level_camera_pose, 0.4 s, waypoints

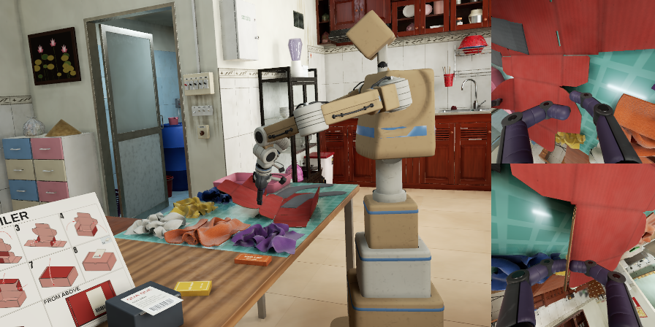R 7 398 1898, -59 72 -37, 8 -40 -91, 0, tips 0 -14 131, 0 1 129. L 30 410 1618, -10 86 49, -26 45 -85, 0, tips 0 2 147, 0 -12 108. Base. Camera 1287, -1 16 99, 100 7 0
R502599724441572463508460409000t500500500i500500500 L508602655490586549474545415000t500500500i500500500 B500500500

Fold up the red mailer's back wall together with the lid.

R502599724441572463509460409000t500507496i500490493 L503615655489586550474546415000t500498499i500499501
